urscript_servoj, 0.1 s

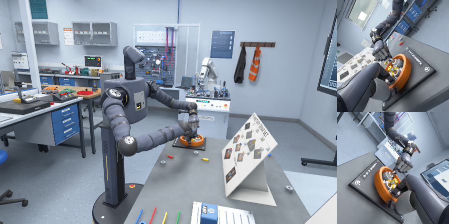R joints 54 37 -64 103 96 -51 -55, 476 6 38, 16 34 -93, -18 93 31, 0, tips 15 35 124, 16 54 126, 6 45 63, -10 43 56, -22 42 51. L joints 22 57 -31 120 89 -51 -49, 451 152 37, 27 -26 -93, -15 94 -31, 0, tips 15 -37 124, 16 -56 126, 6 -45 63, -10 -43 56, -22 -42 51. Torso joints 659. Base. Camera 771 -1105 562, -36 89 -28, 92 38 3
servoj([0.9448, 0.6389, -1.1219, 1.7950, 1.6816, -0.8850, -0.9645]) # right
rq_move(255) # right
set_thumb([0.015, 0.035, 0.124]) # right
set_index([0.016, 0.054, 0.126]) # right
set_middle([0.006, 0.045, 0.063]) # right
set_ring([-0.010, 0.043, 0.056]) # right
set_little([-0.022, 0.042, 0.051]) # right
servoj([0.3839, 0.9944, -0.5359, 2.0890, 1.5607, -0.8880, -0.8550]) # left
rq_move(255) # left
set_thumb([0.015, -0.037, 0.124]) # left
set_index([0.016, -0.056, 0.126]) # left
set_middle([0.006, -0.045, 0.063]) # left
set_ring([-0.010, -0.043, 0.056]) # left
set_little([-0.022, -0.042, 0.051]) # left
set_torso([0.659])
set_base([0.000, 0.000, 0.0000])

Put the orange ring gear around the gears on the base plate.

servoj([0.9410, 0.6392, -1.1228, 1.7948, 1.6797, -0.8824, -0.9675]) # right
rq_move(254) # right
set_thumb([0.016, 0.044, 0.121]) # right
set_index([0.018, 0.045, 0.122]) # right
set_little([-0.021, 0.041, 0.052]) # right
servoj([0.3784, 0.9953, -0.5359, 2.0893, 1.5606, -0.8839, -0.8589]) # left
rq_move(254) # left
set_thumb([0.016, -0.047, 0.121]) # left
set_index([0.018, -0.043, 0.121]) # left
set_ring([-0.011, -0.043, 0.056]) # left
set_little([-0.021, -0.041, 0.051]) # left
set_base([0.000, 0.000, 0.0004])
